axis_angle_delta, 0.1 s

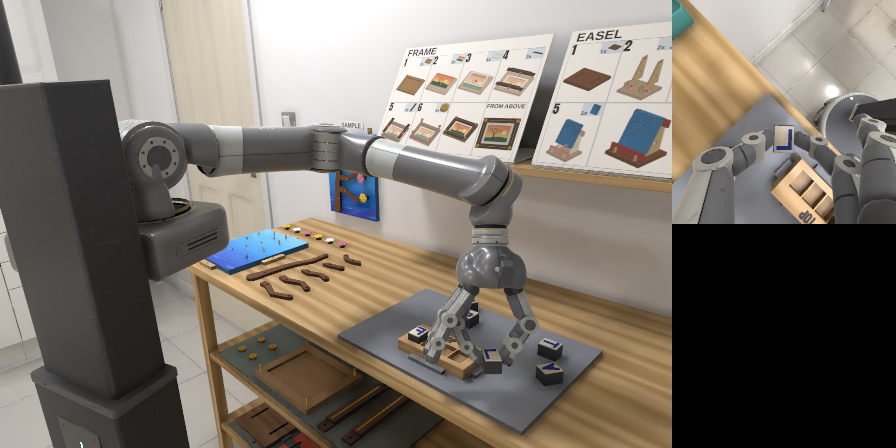R 226 -566 97, -35 -12 -93, -41 91 4, 22, tips 0 -24 175, 30 99 175, 0 22 177, -30 98 175. Camera -496 -721 555, 82 50 -30, 50 -86 -6

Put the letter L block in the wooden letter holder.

position: 0.7 0.9 0.0; rotation: -0.01 0.03 1.00 16.5; gripper: 0.7; thumb: 0.0 1.4 -0.5; index: 0.0 0.0 0.0; middle: 0.0 -2.3 -0.9; ring: 0.0 0.0 0.0
